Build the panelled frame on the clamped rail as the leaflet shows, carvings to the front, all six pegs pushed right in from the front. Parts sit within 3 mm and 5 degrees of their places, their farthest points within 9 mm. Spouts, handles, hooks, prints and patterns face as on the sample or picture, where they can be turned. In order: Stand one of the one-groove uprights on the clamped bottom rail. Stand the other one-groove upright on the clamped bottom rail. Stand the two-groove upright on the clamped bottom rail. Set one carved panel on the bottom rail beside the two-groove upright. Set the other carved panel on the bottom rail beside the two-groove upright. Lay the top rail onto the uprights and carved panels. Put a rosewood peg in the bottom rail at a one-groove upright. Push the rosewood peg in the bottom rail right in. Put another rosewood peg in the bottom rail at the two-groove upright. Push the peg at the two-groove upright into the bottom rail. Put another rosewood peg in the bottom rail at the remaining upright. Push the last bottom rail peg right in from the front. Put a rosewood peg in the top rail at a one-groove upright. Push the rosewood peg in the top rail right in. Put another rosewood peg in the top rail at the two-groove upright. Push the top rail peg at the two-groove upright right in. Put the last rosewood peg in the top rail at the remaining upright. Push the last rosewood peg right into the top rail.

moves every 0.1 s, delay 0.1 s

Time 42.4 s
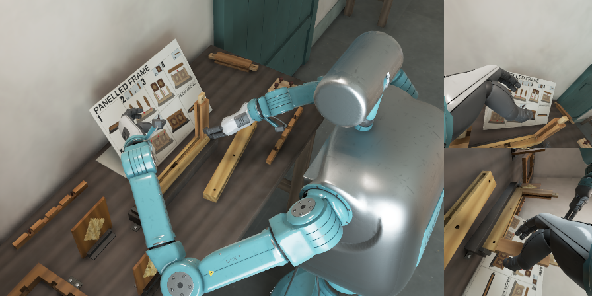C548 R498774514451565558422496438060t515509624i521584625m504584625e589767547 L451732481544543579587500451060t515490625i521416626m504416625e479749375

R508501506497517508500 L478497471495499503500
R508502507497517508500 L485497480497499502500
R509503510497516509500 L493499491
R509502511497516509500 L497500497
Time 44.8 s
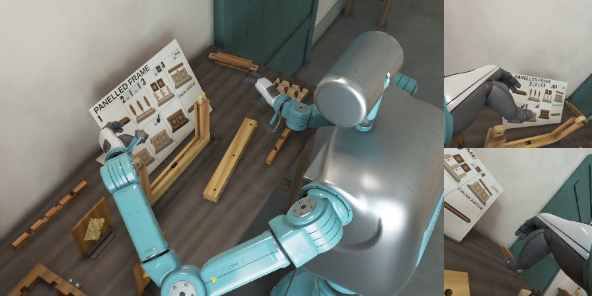C548 R526785567456565562465424555060t515509624i521584625m504584625e628781536 L442731469541550577588500453060t515490625i521416626m504416625e479745368

R501505541488507512500
R499504542488507512500
R496503544487507512500e491496508
R494504546487507512500
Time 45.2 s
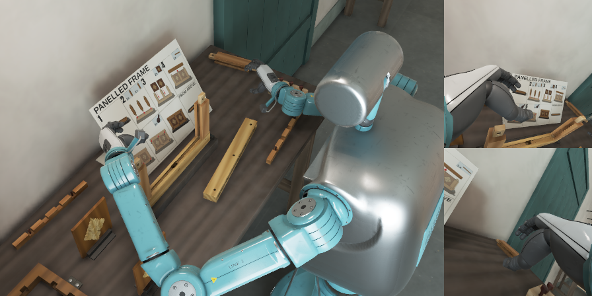C548 R526787584450567555485431571060t515509624i521584625m504584625e627780538 L442731469541550577588500453060t515490625i521416626m504416625e479745368

R492504547487507511500
R491503546486507510500
R489502545486508510500
R488503544487509510500
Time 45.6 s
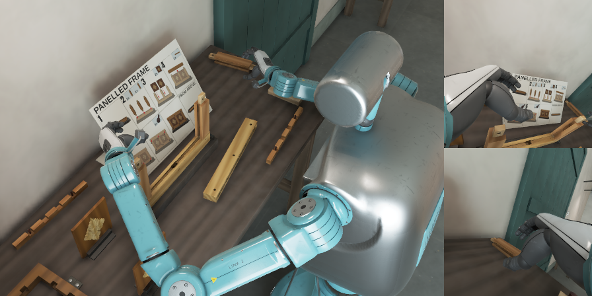C548 R523788604445569547503445584060t515509624i521584625m504584625e620778541 L442731469541550577588500453060t515490625i521416626m504416625e479745368

R487503541487509509500e468492508
R487503538487509509500
R488502534487510508500
R490503528487511508500
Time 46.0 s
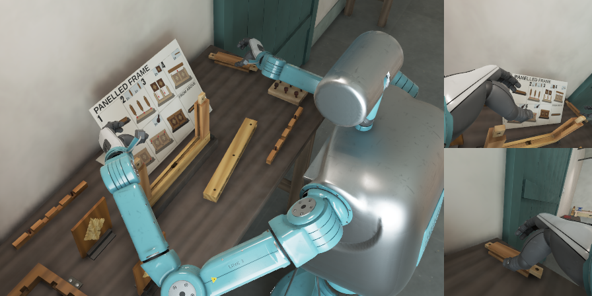C548 R517790621440569541522465591060t515509624i521584625m504584625e607775545 L442731470541550577588500453060t515490625i521416626m504416625e479745368

R492502520488511507500
R494503513490510506500
R496506507493507504500
R497509503496504503500
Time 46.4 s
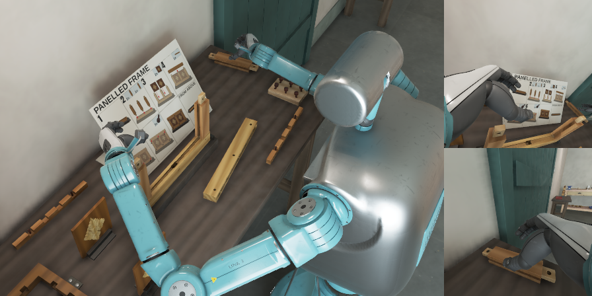C548 R514791629439569539538483591060t515509624i521584625m504584625e594771545 L442731469541550577588500453060t515490625i521416626m504416625e479745368

R499508501
R499503500500501500500
hold
hold
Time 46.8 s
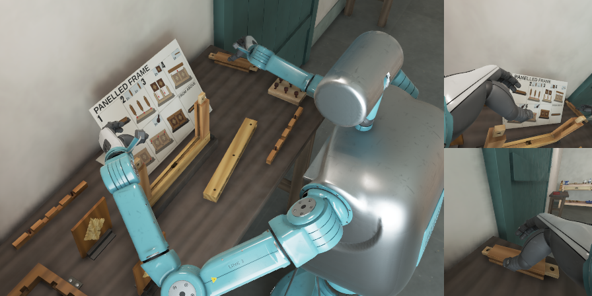C548 R514793629439569539541485590060t515509624i521584625m504584625e592771545 L442731470541550577588500453060t515490625i521416626m504416625e479745368

R499507502t500504500i500497500m500497500
R498514504t500506500i500495500m500495500
R497518504i500495500m500495500
R497519502i500498500m500499500
